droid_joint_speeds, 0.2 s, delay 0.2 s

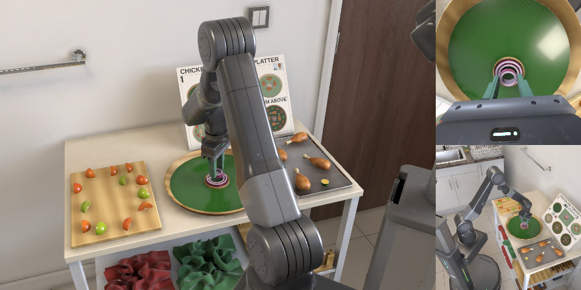R joints 38 48 86 0 46 -38, 423 -370 51, 0 0 -100, 0 100 0, 38. Torso joints 454. Base. Camera -109 560 866, 41 -72 -56, -87 -49 -1

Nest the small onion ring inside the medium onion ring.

[-0.01, 0.05, 0.01, 0.00, -0.06, 0.01, 0.68, 0.000, 0.000, 0.000, 0.00]
